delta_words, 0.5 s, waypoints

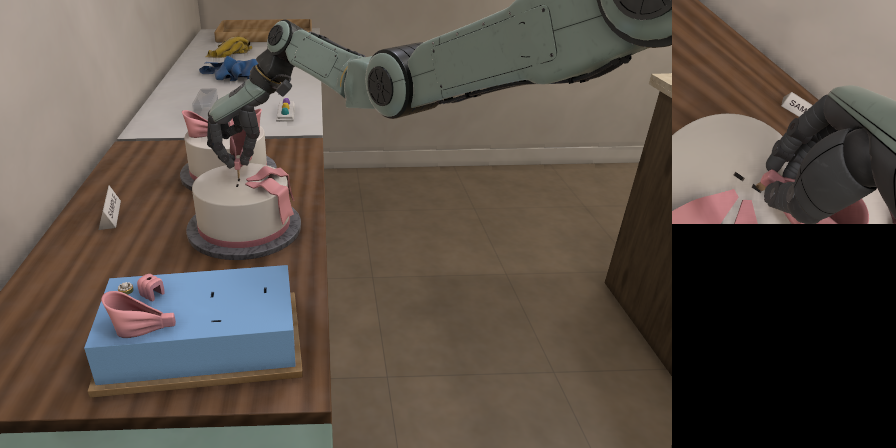R -213 499 1111, 0 100 1, -100 0 -5, 9, tips 20 40 149, 31 68 150, 8 69 150, -13 51 67. Base. Camera 1523, 0 51 86, 100 1 0

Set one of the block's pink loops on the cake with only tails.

R left 2 down 10 near 2 tipaway 1 ccw 3 close 9t500509498i498495498m500495498r500499501 B500500500
